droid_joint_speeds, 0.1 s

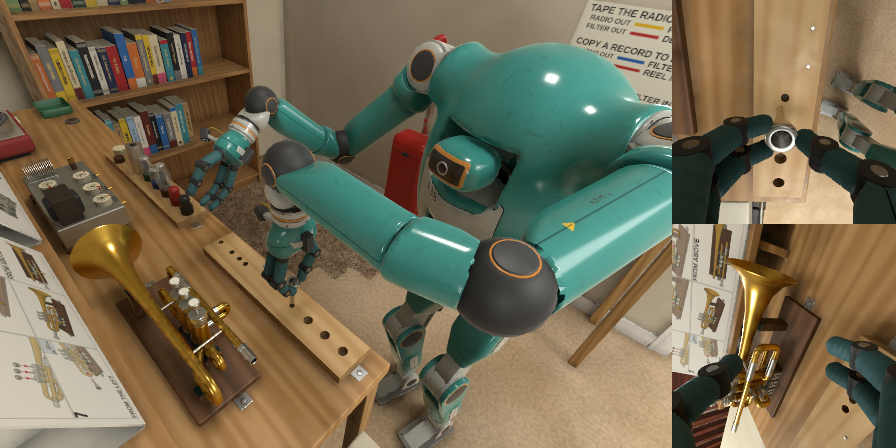R joints 27 34 9 113 50 -76 155, 555 -271 963, 72 39 -58, -37 -50 -79, 67, tips 0 -42 145, 12 42 147, -12 42 147. L joints 89 26 -69 85 -97 91 -85, 455 -25 909, -2 -1 -100, -94 -33 3, 16, tips 0 17 145, 12 -17 146, -12 -15 146. Torso joints 475. Base. Camera 616 381 1397, -39 -67 -63, -88 46 6

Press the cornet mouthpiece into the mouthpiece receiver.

[-0.01, 0.00, 0.01, 0.00, 0.01, 0.00, -0.01, 0.47, 0.000, 0.000, 0.000, 0.000, 0.000, 0.000, 0.000, 0.000, 0.000, -0.60, 0.88, 0.48, 0.67, 0.15, -0.64, -0.21, 0.99, 0.000, 0.000, 0.000, 0.000, 0.000, 0.000, 0.000, 0.000, 0.000, 0.000, 0.000, 0.000, 0.00]
